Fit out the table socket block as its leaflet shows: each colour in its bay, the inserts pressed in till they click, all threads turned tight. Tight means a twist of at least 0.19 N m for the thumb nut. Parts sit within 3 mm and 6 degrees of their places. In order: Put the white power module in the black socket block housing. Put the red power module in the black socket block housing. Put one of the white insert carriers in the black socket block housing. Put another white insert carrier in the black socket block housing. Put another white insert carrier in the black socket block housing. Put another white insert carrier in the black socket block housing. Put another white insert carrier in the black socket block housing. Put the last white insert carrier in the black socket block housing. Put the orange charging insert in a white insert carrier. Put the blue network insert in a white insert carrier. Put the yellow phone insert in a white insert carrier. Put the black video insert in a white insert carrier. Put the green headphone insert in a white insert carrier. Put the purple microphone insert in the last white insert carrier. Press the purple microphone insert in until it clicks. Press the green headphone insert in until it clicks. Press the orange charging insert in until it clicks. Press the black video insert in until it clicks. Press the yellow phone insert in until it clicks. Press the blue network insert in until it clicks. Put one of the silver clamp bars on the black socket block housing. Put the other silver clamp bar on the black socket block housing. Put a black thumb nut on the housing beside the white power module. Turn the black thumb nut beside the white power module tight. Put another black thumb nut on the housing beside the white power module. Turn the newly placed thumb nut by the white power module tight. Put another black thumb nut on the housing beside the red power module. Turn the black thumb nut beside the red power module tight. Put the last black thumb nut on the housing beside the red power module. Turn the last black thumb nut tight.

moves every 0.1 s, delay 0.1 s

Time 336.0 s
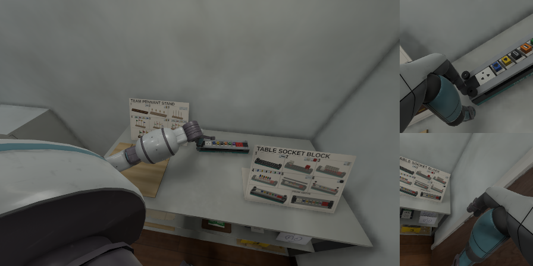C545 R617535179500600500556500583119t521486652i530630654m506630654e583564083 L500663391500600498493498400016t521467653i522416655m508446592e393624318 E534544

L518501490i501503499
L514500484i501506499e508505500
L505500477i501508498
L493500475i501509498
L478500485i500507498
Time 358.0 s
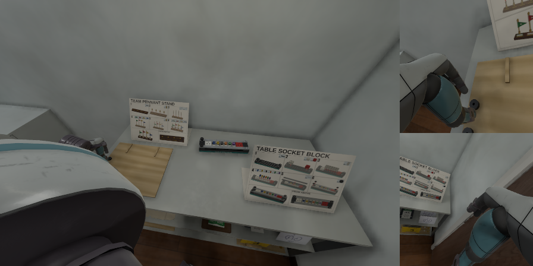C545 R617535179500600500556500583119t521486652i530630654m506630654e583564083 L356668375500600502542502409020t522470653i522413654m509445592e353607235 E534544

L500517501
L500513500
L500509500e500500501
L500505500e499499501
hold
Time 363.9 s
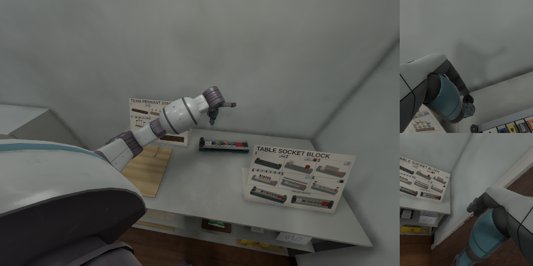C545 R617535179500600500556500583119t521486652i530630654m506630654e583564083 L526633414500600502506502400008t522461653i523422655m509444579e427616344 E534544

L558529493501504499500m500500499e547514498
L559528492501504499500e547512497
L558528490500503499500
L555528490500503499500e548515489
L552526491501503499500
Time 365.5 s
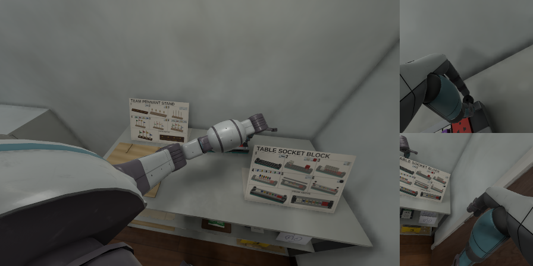C545 R617535179500600500556500583119t521486652i530630654m506630654e583564083 L579660406501600503495503400008t522462653i524422655m509444578e468624340 E534544

Le490473524
L499500500499500500500e491473524
Le492472523
Le493471522
L500498501e495469520
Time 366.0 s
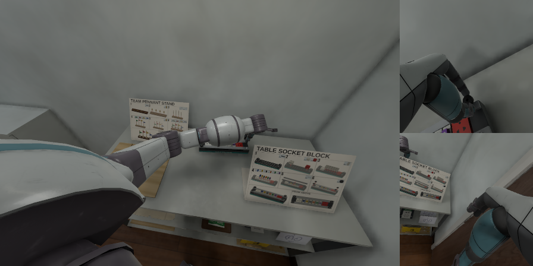C545 R617535179500600500556500583119t521486652i530630654m506630654e583564083 L579660406501600503495503400008t522462653i524422655m509444578e464612349 E534544

Le497470519
Le498469518
Le499469516
Le501468515
Le502468514
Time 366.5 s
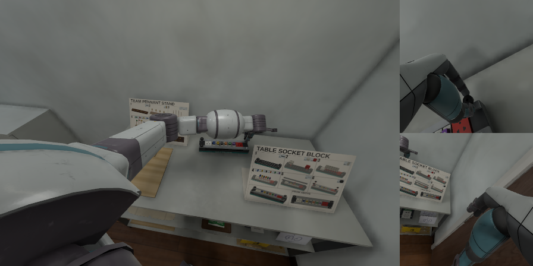C545 R617535179500600500556500583119t521486652i530630654m506630654e583564083 L579660406501600503495503400008t522462653i524422655m509444578e462596359 E534544

Le504469513
L500499501e505468512
Le507467510
Le506475507
L500498500
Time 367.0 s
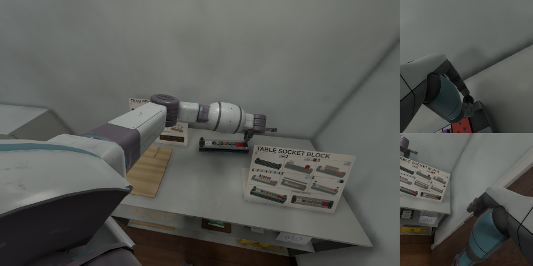C545 R617535179500600500556500583119t521486652i530630654m506630654e583564083 L579660406501600503495503400008t522462653i524422655m509444578e465576367 E534544

Lt499489497
hold
hold
hold
L500503497
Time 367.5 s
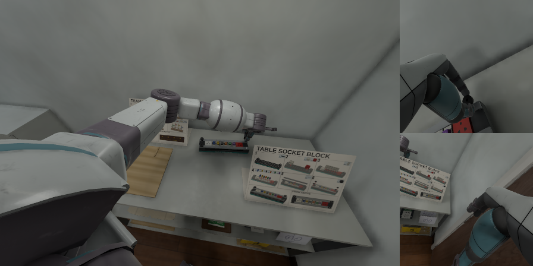C545 R617535179500600500556500583119t521486652i530630654m506630654e583564083 L579660406501600502494502400008t521461653i524422655m509444578e465575367 E534544

L500505495500500501500
L500507496
L500506498
L500506499
hold
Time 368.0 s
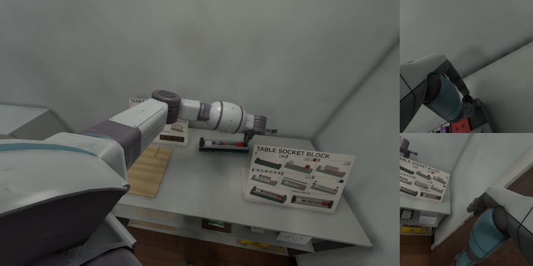C544 R617535179500600500556500583119t521486652i530630654m506630654e583564083 L579661405501600503495503400007t521460653i524421655m509444578e466577367 E534544

Lt502491498
hold
hold
L500500500
L500496500
L500494500
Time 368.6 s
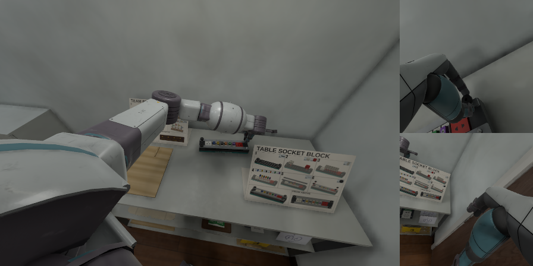C544 R617535179500600500556500583119t521486652i530630654m506630654e583564083 L579661405500600502494502400008t521461653i524422655m509444578e465577367 E534544

L500493500
L500495500
hold
hold
hold
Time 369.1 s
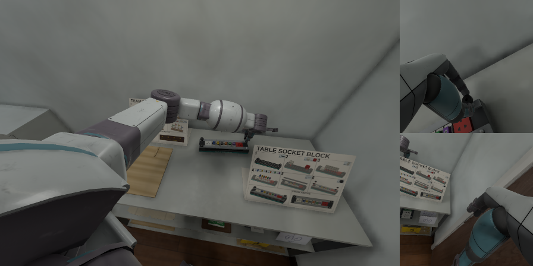C545 R617535179500600500556500583119t521486652i530630654m506630654e583564083 L579659405500600502495502400008t522461653i524422655m509444578e465576367 E534544

L500505499499501500500e502499500
L500509498e503500500
L500510499
L500509499
L500505500
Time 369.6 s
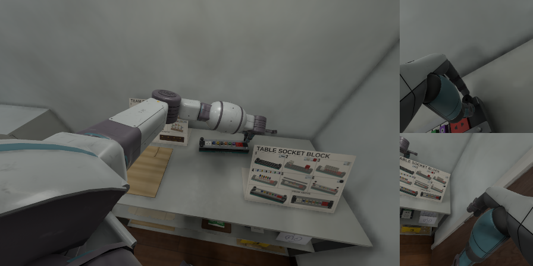C545 R617535179500600500556500583119t521486652i530630654m506630654e583564083 L579663404500600501494501400008t522461653i524421655m509444578e465577367 E534544

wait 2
L500501500t500495499i500505499
Lt500501500i500501500
Li500499500
L500501499t500501500
L503500495498500500500i500499500
L506498489496500500500t500501500
